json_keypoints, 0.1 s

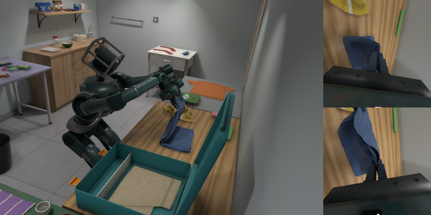R 559 -44 1029, 52 22 -83, 85 0 53, 6. L 556 98 1020, 54 0 -84, 82 -24 52, 6. Base. Camera 783 -1318 1646, -22 87 -45, 96 28 9
{"right": {"points": [497.0, -70.1, 1127.8, 548.1, -44.0, 1021.6, 570.5, -44.0, 1035.7]}, "left": {"points": [490.9, 97.8, 1120.9, 566.2, 94.4, 1026.7, 545.3, 100.6, 1013.2]}, "base": [0.0, 0.0, 0.000]}

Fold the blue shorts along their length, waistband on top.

{"right": {"points": [480.3, -71.1, 1128.6, 531.4, -44.9, 1022.4, 553.4, -44.9, 1036.2]}, "left": {"points": [474.5, 96.6, 1121.3, 547.3, 94.1, 1025.4, 530.6, 99.0, 1014.8]}, "base": [15.2, 0.7, 0.000]}
